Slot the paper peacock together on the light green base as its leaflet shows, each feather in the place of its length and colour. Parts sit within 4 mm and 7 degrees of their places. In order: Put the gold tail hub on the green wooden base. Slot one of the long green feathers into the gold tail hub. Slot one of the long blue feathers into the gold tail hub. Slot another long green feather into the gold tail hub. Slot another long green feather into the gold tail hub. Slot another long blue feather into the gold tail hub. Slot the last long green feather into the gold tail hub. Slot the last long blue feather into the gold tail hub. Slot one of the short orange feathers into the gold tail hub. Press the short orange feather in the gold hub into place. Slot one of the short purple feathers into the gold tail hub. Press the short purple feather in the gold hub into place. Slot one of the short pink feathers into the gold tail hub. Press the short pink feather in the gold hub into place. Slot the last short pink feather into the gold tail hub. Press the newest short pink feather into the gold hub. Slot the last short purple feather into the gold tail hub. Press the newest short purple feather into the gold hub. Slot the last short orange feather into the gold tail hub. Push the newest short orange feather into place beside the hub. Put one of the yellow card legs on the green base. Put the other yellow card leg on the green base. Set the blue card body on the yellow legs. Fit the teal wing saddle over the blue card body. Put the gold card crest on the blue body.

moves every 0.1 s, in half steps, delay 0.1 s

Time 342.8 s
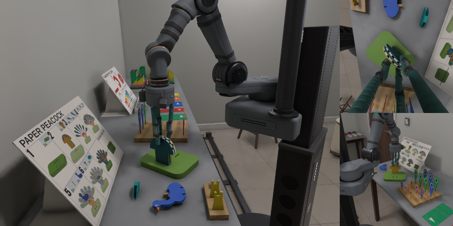C519 R490592445500600499432499426031e528476462

R493500511501558502500
R495500512501554502500
R497500511500548500500
R497500509500544500500
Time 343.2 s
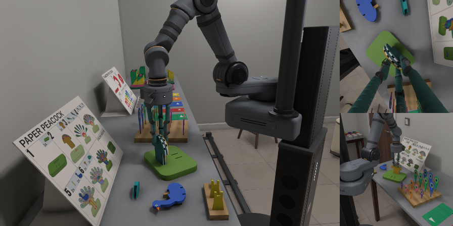C519 R488592448499600500408499460031e528476462

R498498507500540500500
R498498507500534500500
R500500506500528500500
R499500504500522500500
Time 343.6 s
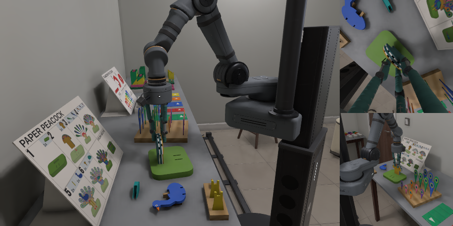C519 R488592449499600500401499488030e527475462

R501500504500516500500
R501500502500512500500
R501500502500504500500
R500500500500498500500
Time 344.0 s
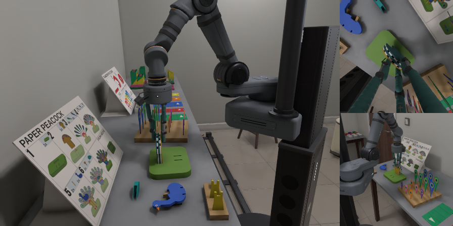C519 R488592450499600500400499499031e528475463

R500500500500496500500
R500500500500498500504
R500500500500498500500
hold
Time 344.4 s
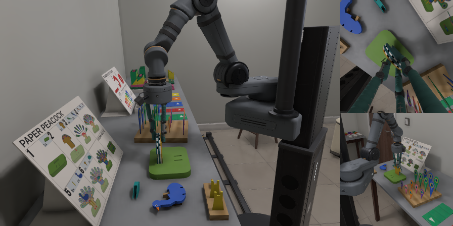C519 R488592450499600500400499497030e528475463

hold
hold
hold
R500498500500496500500
hold
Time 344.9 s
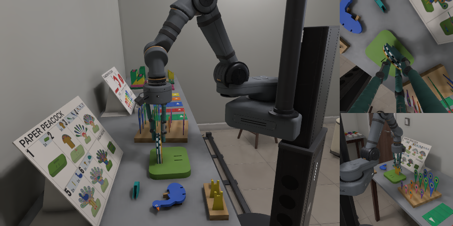C519 R488592450499600500400499496030e528475463

R500500500500498500500
hold
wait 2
R500500500500500500510
R500500500500500500508
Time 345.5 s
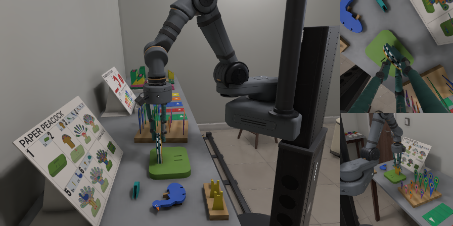C519 R488592450499600500400499495030e528475463

hold
hold
hold
hold
R500476500
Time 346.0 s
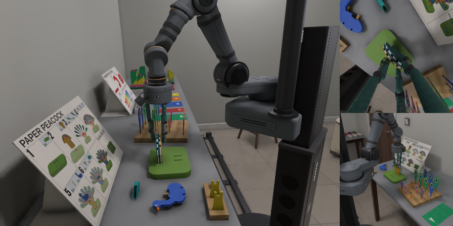C519 R488592450499600500400499495038e528475463

R499454504500500500492
R495448525504502499500
R489454552508504498488
R480468584514506498500
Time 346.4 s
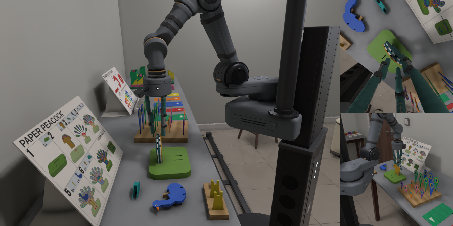C519 R488584452499600501400499495034e532473465

R475478608518508498500
R476482618518510498500
R476484617518510498500
R476484610518510498500
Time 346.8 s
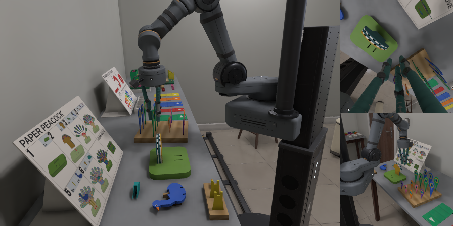C519 R483578474501599512400501501026e531473472

R477486601519508500500
R482488583515506502500
R488490562511506501500
R493494538508504500500
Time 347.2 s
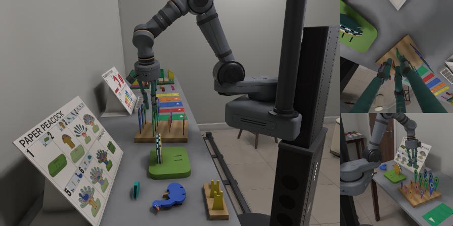C519 R478575495502597524400500507026e528474479

R495498516
R497500505
hold
hold
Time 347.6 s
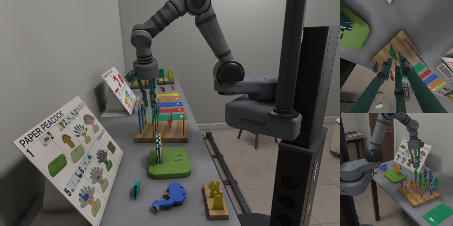C519 R477574501503596527400500509026e527475480

hold
hold
R506522500501500504497
R513546500502500508496
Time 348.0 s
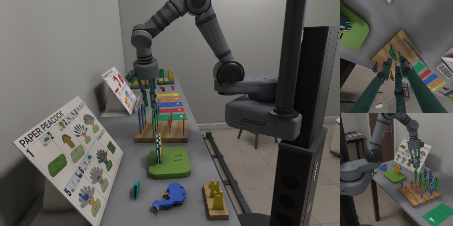C519 R477574501502596527400500509026e527475480

R511554501
R504546499
R500528500
R500508500
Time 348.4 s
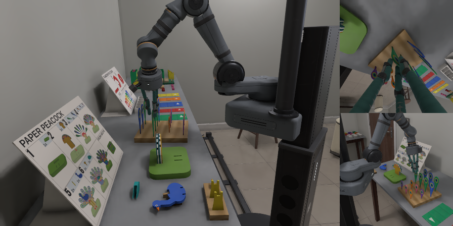C519 R479585501500596528400497509022e524476480

hold
R502500499500500500496
hold
hold
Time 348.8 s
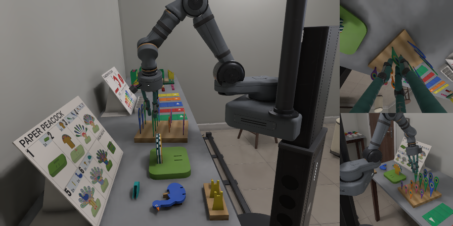C519 R479585501500596528400497509021e524476480

R500498500500500500488
hold
R500500500
hold
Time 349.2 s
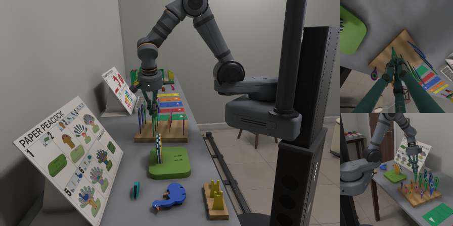C519 R479585501500596528400497509008e524476480

hold
R500500500500500500497
hold
hold
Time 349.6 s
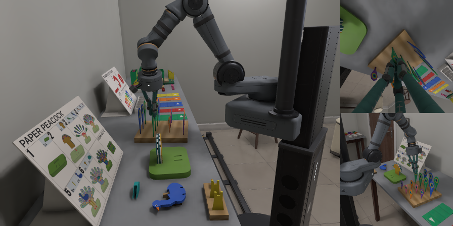C519 R479585501499596528400497509007e524476480

R500476500
R502452499496500499500
R504444501476498497500
R507452502456496495500
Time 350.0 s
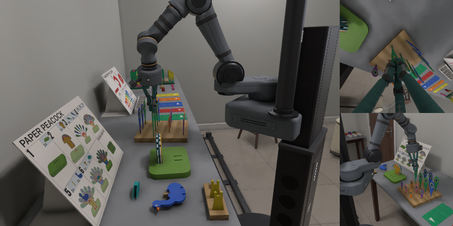C519 R479578500500597525400497509007e527474480

R508476504442494495500
R507500502434492498500
R506512500431492501500
R504516501431492501500
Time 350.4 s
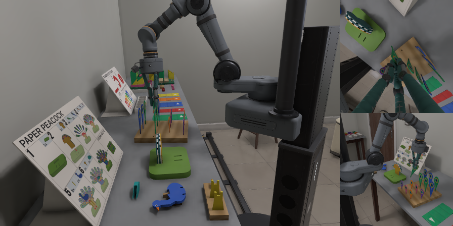C519 R481575501503597476400504503007e529475502

R507516502432492503500
R507516502432494503500
R506512498439496505500
R505510490451498503500
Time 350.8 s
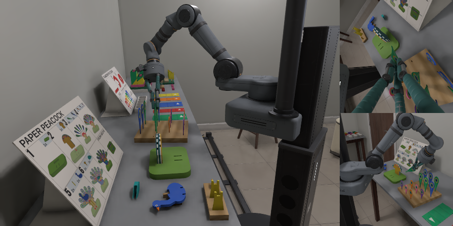C519 R483578501504578438400503496007e522484521

R505512475469498501500
R504516467488500502500
R504512472
R501506483500500500500
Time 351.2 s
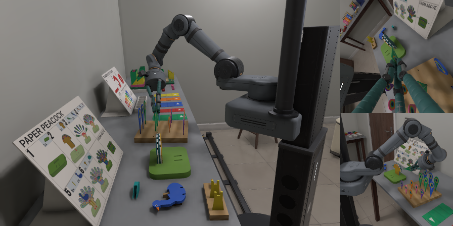C519 R484581496504564424400501495007e517492530

R500504494
R501504496
R501502496
hold
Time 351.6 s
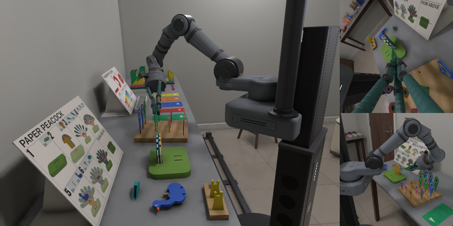C519 R484581494504564424400501495007e516492529

hold
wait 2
R501502497
R500506494
R500506494
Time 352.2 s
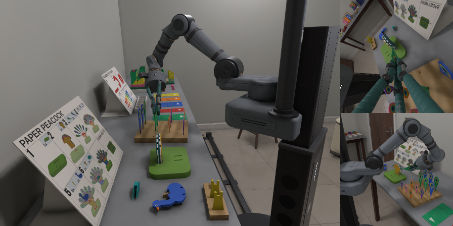C519 R484582494504564424400501495007e516492529

R500504494
R501502496
R501502496
R499502496
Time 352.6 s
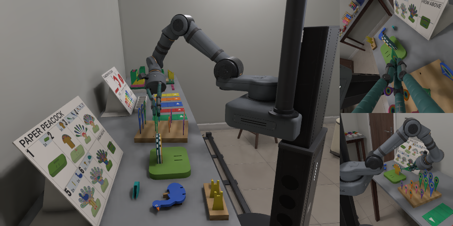C519 R484583492504564424400501495007e516492528

R498502494
R500502494
R501502496
R501502496
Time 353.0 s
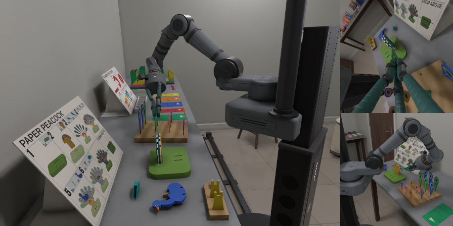C519 R484583491504564424400501495007e516492528

hold
hold
R501504496
hold
hold
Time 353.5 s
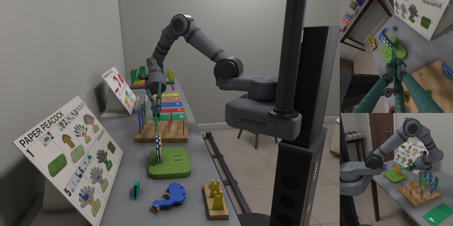C519 R484583491504564423400500495007e515492528

hold
R500500500
R501498504503498501500
R500496506
R501494510501500502500
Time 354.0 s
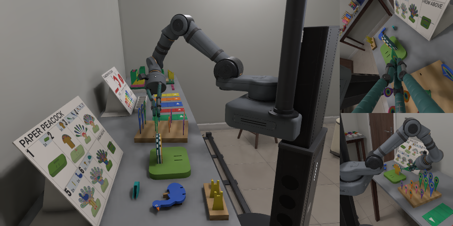C519 R484583492504565424400500494007e516492528

R499496509
R499498504
hold
R500500500
hold
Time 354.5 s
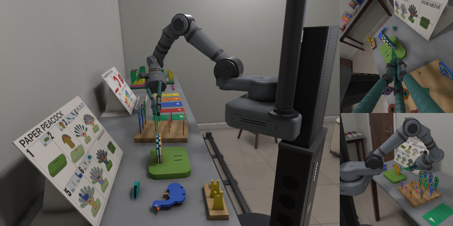C519 R484582493504565424400499495007e516492528

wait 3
R501502497
R501502496
R501502496
R501502497
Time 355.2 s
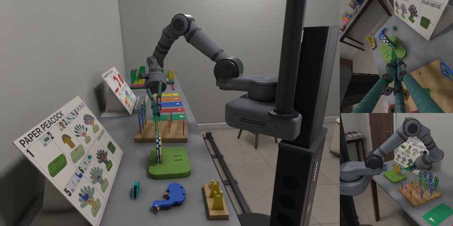C519 R484582492504565424400499495007e516492528

R501502497
R499502496
R500502494
R500502494
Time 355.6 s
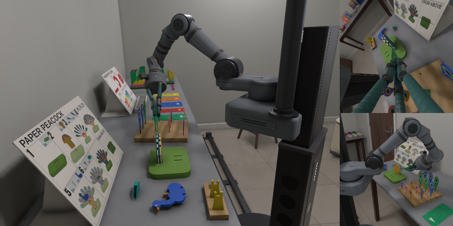C519 R484583491504565424400499495007e516492528

R501502496
R501502496
hold
hold
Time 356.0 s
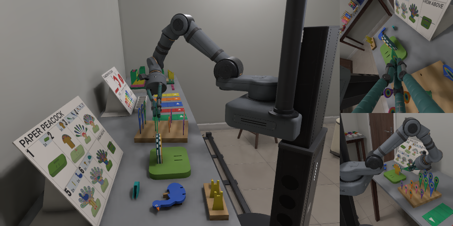C519 R484583490504565424400499495007e516492527

hold
hold
R501504489
R502510480
R501510477
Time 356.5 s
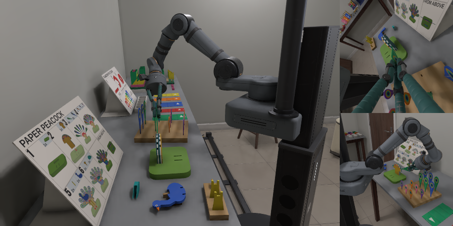C519 R484584488504565424400499495007e515492526

R502508479502502499500
hold
R501502496
hold
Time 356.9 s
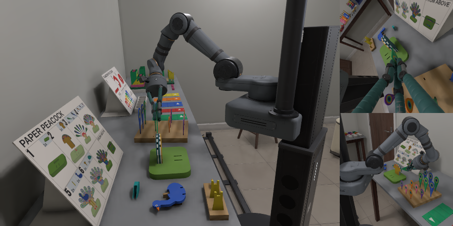C519 R484585485503565424400499495007e515491524

hold
R500500500500500500509
hold
hold
